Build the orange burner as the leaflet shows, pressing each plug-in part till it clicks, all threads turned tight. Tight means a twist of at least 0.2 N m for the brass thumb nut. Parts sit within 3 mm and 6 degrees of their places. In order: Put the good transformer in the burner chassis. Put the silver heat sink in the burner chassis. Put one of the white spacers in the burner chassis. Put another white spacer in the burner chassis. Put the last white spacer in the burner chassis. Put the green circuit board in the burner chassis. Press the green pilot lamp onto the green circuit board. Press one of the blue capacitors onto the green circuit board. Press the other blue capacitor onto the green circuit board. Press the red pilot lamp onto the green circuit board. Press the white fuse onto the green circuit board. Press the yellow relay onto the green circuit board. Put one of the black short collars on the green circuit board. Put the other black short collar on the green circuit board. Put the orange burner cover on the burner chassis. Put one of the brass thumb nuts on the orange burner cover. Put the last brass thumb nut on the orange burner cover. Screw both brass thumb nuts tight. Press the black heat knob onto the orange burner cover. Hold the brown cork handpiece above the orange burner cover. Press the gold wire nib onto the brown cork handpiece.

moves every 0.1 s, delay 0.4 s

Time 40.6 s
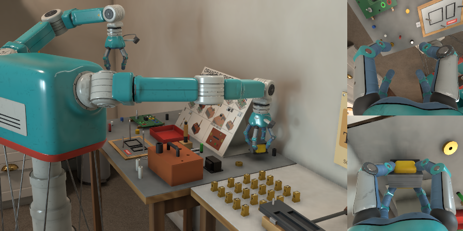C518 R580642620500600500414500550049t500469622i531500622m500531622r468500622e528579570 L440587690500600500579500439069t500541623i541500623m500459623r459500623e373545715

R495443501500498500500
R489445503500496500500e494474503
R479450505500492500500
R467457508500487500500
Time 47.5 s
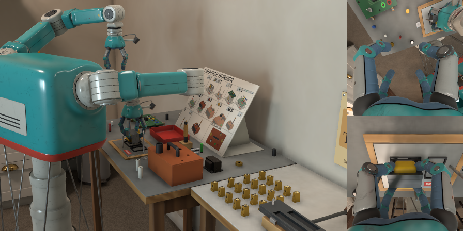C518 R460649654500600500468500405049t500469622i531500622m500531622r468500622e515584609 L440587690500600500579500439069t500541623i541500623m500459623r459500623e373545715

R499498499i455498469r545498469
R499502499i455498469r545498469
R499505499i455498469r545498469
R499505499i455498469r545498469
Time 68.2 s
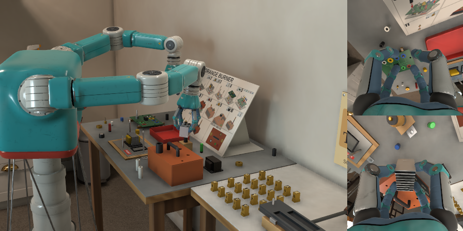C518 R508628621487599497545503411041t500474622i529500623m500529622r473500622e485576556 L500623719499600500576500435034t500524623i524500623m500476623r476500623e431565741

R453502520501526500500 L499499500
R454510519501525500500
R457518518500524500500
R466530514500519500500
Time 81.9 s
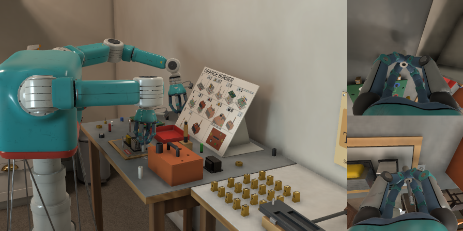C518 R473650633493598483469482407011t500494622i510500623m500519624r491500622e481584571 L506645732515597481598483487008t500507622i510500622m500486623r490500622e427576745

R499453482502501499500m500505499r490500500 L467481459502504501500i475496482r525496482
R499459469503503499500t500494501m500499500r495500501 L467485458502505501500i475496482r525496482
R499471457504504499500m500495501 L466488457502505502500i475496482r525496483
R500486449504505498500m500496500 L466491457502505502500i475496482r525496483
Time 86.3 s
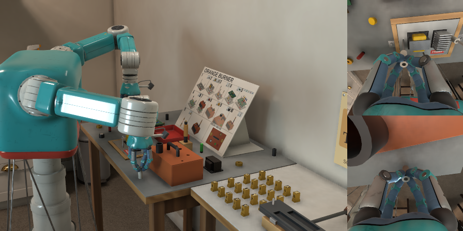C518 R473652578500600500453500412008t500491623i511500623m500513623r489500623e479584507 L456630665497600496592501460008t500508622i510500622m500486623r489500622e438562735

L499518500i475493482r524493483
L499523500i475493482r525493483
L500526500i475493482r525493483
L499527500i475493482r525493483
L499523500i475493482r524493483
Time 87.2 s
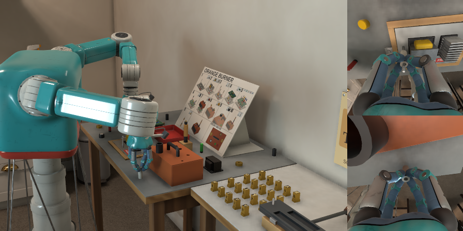C518 R473652578500600500453500412008t500491623i511500623m500513623r489500623e479584507 L456646665497600496592501460008t500508623i510500622m500486623r489500622e441573734

Li475493482r524493483
Li475493482r523493484
Li475493482r523492484
Li475493482r523492484
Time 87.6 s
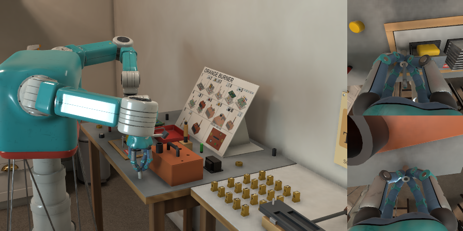C518 R473652578500600500453500412008t500491623i511500623m500513623r489500623e479584507 L456650665497600496592501460008t500508622i510500622m500486623r490500622e441575734

R500494500 L500501499t500494497i486498492m500518490r513498493
R500486500e500490498 L500500499t500499500i499500500m500501500r501500500
R500476499e500481499 L500499499t500502500i501500500m500499500r499500500
R499466499e499487499 Lt500503500i502500500m500498500r497500500e501497499
R499461499e498476498 L500494500t500504499i503500499m500497499r495500500
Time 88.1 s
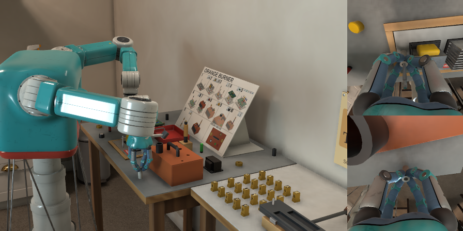C518 R473651578500600500453500412008t500491623i511500623m500513623r489500623e479584507 L456650665497600496592501460009t500508623i510500622m500486623r490500622e441575734

R499459499 L500484499i502500499
R499462500t500515492i480500487m499478487 L499471499501500499500
R499467500m499478487 L499458500502500499500t500503500i501500500m500501500r499500500
R499479500m499478487 L499455500502500499500t500503501i501500501m500502500r499500501
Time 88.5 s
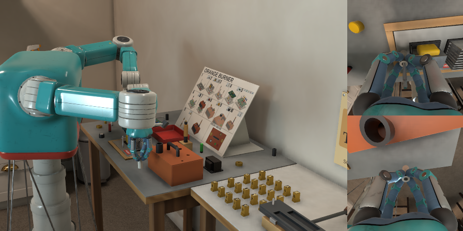C518 R473638578500600500453500412008t500491623i511500623m500513623r489500623e478575506 L456649665497600496592501460014t500511623i514500623m500483624r488500622e441574734

R499495500m499478487 L499460500502500499500
R500503500m499478487 L499473500502500499500i501500501r499500501
Rm498478487 L499491500
Rm498478487 L499501500501500500500
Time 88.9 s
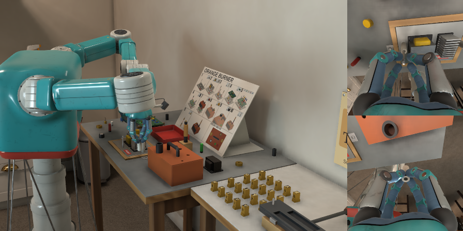C518 R473625578500600500453500412008t500491624i511500623m500513623r489500624e477567505 L456634665499600498592500460019t500515622i515500622m500482623r485500622e439564734

R499499500m498478487 L499502500
Rm498478487
Rt499515491m498478487
R499499500m498478487
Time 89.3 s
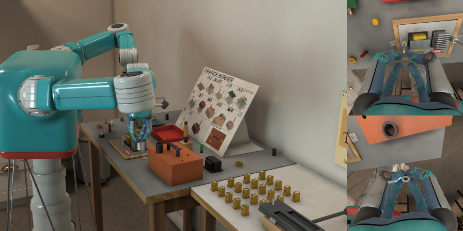C518 R473626578500600500453500412008t500491624i511500623m500513623r489500624e477568505 L456628665499600500592500460019t500516623i516500623m500484623r484500623e439561733

Rm498478487 B500500504
Rt499515491m498478487 B500500515
Rt499515491m498478487 B500500532
Rt499515491m498478487 B500501547
R500499501t499515491m498478487 L499499501 B500502557
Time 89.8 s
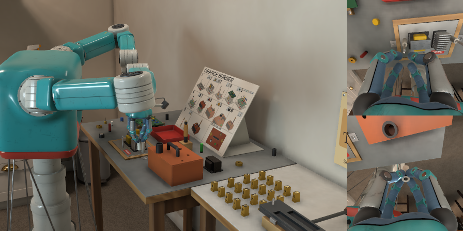C518 R473626578500600500453500412008t500491624i511500623m500513623r489500624e477568506 L456628665500600500592500460019t500516623i516500623m500484623r484500623e439561733

Rt499515491m498478487 B500504564
R500499501t499515491m498478487 B500506568
R499499501500499500500t499515491m498478487 B500508565
Rt499515491m498478487 B500510558
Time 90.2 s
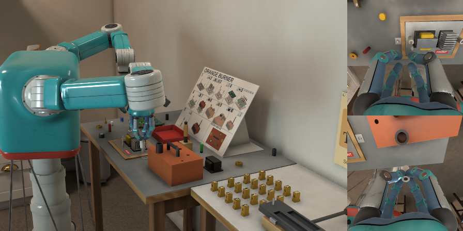C518 R476626586500600500462500407008t500491624i511500623m500513623r489500624e490568517 L450628671500600500595500470019t500516623i516500623m500484623r484500623e423561738

Rt499515491m498478487 B500512548
R500499499t499515491m498478487 L500499500 B500514535
Rt499515491m498478487 B499516518
Rt499515491m497478487
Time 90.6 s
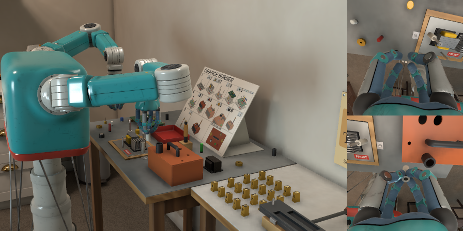C518 R479626603500600500482500402008t500491624i511500623m500513623r489500624e507568538 L437628680500600500599500490019t500516623i516500623m500484623r484500623e398561741

R498498498t499515491m497478487
R499498499t499515491m497478487
R500498500500501500500t499515491m497478487
Rt499515491m497478487
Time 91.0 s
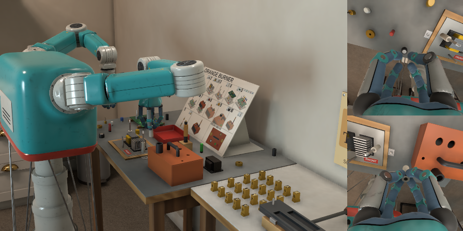C518 R481626610500600500490500400008t500491624i511500623m500513623r489500624e511568545 L432628684499600500600501498019t500516623i516500623m500484623r484500623e389561741

Rt499515491m497478487
R499499499t499515491m497478487 L499498499
Rt499515491m497478487
Rt499515491m497478487
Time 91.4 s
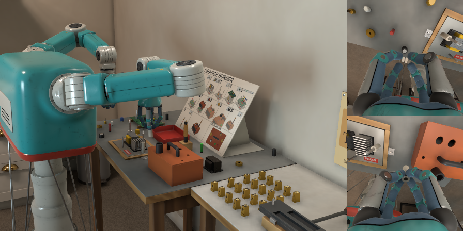C518 R480626610500600500490500401008t500491624i511500623m500513623r489500624e511568545 L431628684499600500600501499019t500516623i516500623m500484623r484500623e389561740

Rt499515491m497478487
R496498503t499519488i475500483m497473483r527500481 L502499503500503500500t500508500i508500500m500493500r492500500 B500500500
R490498510t499520486i474500481m497472481r529500479 L509500511500508500500t500512500i512500500m500488500r488500500
R482498519500501500500t499520486m497472480 L517503520500515500500t500511500
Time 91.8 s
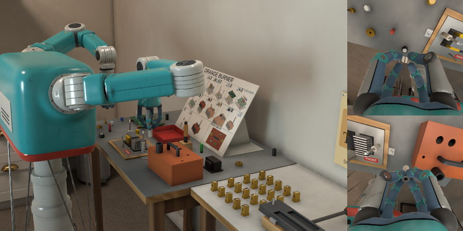C518 R480626610500600500490500400008t500491624i511500623m500513623r489500624e511568545 L431628684499600500600501499019t500516623i516500623m500484623r484500623e388561740

R475501527500502500500t499520486m497472480 L526508529500522500500
R471505533500502500500t499520487m497472480 L532511534500527500500
R469507534t499520487m497472480 L532513536500528499500
R468507534501502500500t499520487m497472480 L532513536500528499500
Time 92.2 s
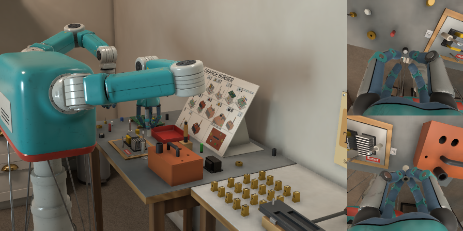C518 R476626614500600500490500401007t500492623i511500623m500513623r490500623e512568552 L434629688499600500599501486037t500526623i525500623m500475623r475500623e387562741

R468508534t499520487m497472480 L532514535500528499500e509510498
R471510532500501500500t499520487m497472480 L532515534500528499500
R476510527500501500500t499520487m497472480 L531515535501528499500
R482510519501501500500t499520486m497472480 L529515533501526499500
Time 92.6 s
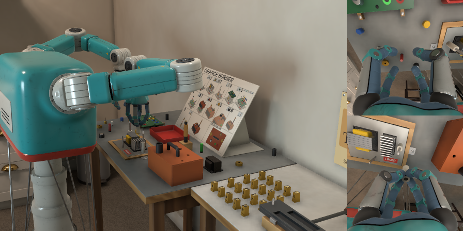C518 R462629629500600500487500401007t500492623i511500623m500512623r490500623e509571574 L449635705499600500586500448042t500528623i528500623m500472623r472500623e389568742

R490511509501501500500t499520487m497472480 L525515527500523499500
R496509503t499520487m497472480 L518513519500517499500
Rt499520487m497472480 L509512511501509500500
R499500499t499520487m497472480 L503509504
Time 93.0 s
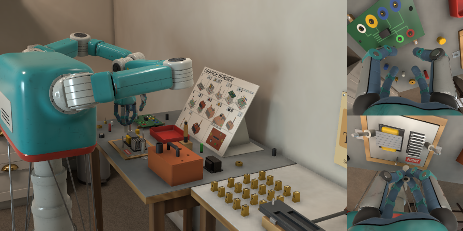C518 R453633641500600500486500401007t500492623i511500623m500512623r490500623e502574590 L461642719499600500561500421043t500528623i528500623m500472623r472500623e395574740

R499499499t499520487m497472480 L500504500500501499500
Rt499520487m497472480
Rt499520487m497472480
Rt499520487i474500482m497472480 L498498500
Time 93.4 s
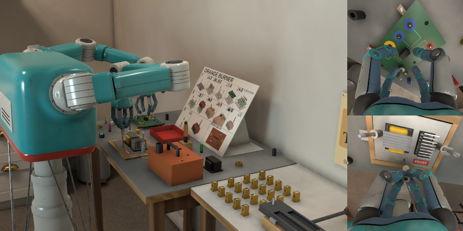C518 R451637642500600500485500401007t500492623i511500623m500512623r490500623e502576591 L468648726499600500544500410043t500528623i528500623m500472623r472500623e399578738

Rt499520487m497472480
Rt499520487m497472480
Rt499520487m496472480 L500499499
R499499500t499520487m496472480 L500500499t500496500i496500500m500503500r503500500
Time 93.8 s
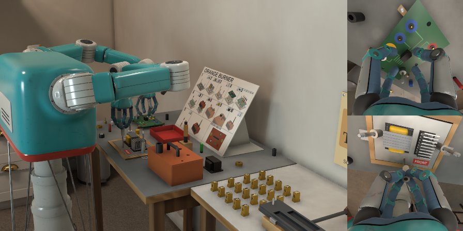C518 R451637642500600500485500401007t500492623i511500623m500512623r490500623e502576591 L468649726500600500543500410043t500528623i528500623m500472623r472500623e398579738

R499499502499500501500t499520487i475500482m496472480 L498506499500499500500t500495500i495500500m500504500r505500500
R498500503499500502500t499520487m496472480 L496513499500498500500t500495500i495500500m500504500
R498500502500500502500t499520487m496472480 L497513499t500495500i494500500m500504500r505500500
R499500501t499520487m496472480 L499509500t500495500i494500500m500504500r505500500
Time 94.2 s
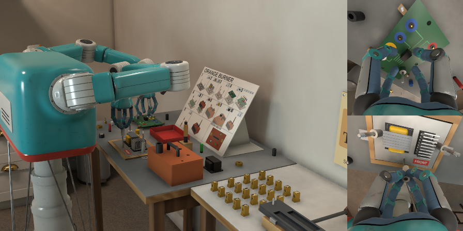C518 R451637642500600500485500401007t500492623i511500623m500512623r490500623e502576591 L468649726500600500543500410042t500527623i527500623m500472623r472500623e398579738

R500501500t499520487m496472480 L499505500t500495500i494500500m500504500r505500500
R499502499t499520487m496472480r529500478 Lt500495500i494500500m500504500r505500500
R499503499t499520487m496472480 Lt500495500i494500500m500505500r505500500
R499503499t499520487m496472480 Lt500495500i494500500r505500500
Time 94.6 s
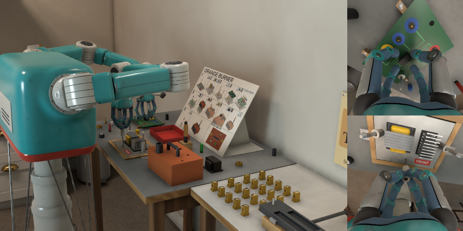C518 R451637643497600499485499401007t500492623i511500623m500512623r490500623e502577591 L467654726500600500545500411032t500522623i522500623m500476623r477500623e398581738

R499503500t499520487m496472480 Lt500494500i494500500m500505500r505500500
R499502500t499520487m496472480 Lt500500499i494500500m500500499r505500500
R499501499t499520487m496472480 Li494500499m500500499r506500499
Rt499520487m496472480 Lt500501499i499500499m500500499r506500500
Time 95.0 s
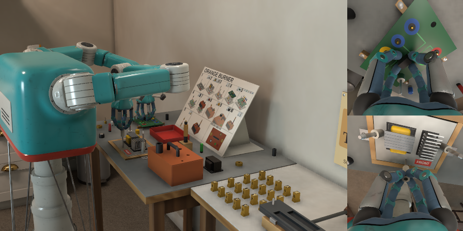C518 R451639643498600500485499401007t500492623i511500623m500512623r490500623e502578591 L467655726500600500545500411022t500516624i516500624m500480623r483500623e398582738

Rt499520487m496472480 Lt500494498i492500496m500507498r506500497
Rt499520487m496472480 Lt500484492i478500486m500522489r520500487
Rt499520487m496472480 Lt500479488i470500478m500529483r527500479
Rt499520487i475500483m496472480
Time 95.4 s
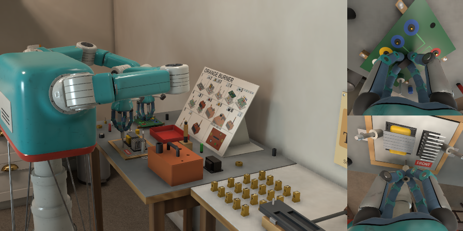C518 R451640643498600499485499401007t500492623i511500623m500512623r490500623e502578591 L467655726500600500545500411023t500516623i512500624m500480623r487500624e398582738

Rt499520487m496472480 Li472500479r526500481
Rt499520487m496472480
Rt499520487m496472480 Lr525500482
Rt499520487m496471480
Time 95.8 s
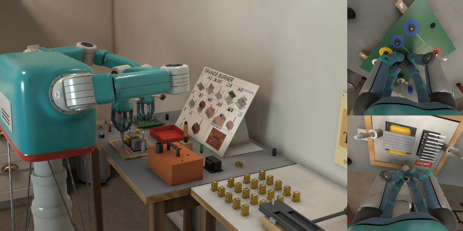C518 R451640643498600499485499401007t500492623i511500623m500512623r490500623e502578591 L467655726500600500545500411018t500513623i510500623m500482623r489500623e398582738

Rt499520487m496471480 L499497499
Rt499520487m496471480
Rt499520487m496471480r530500478
Rt499520487m496471480
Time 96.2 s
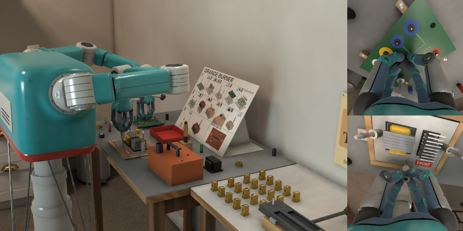C518 R451640643498600500485499401007t500492623i511500623m500512623r490500623e502578591 L467655726500600500545500411018t500513623i510500623m500482623r489500623e398582738

Rt499520487m496471480
Rt499520487m496471480
R500501500t499520487m496471480
R499507500t498520487m496471480
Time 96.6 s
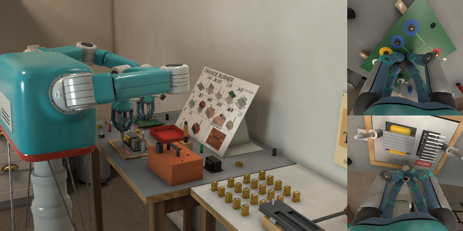C518 R451640643498600500485499401007t500492623i511500623m500512623r490500623e502578591 L467655726500600500545500411018t500513623i510500623m500482623r489500623e398582738

R499513500t498520487m496471480 L500498499
R499516499t498520487m496471480
R499516499t498520487m496471480
R499513500t498520487m496471480
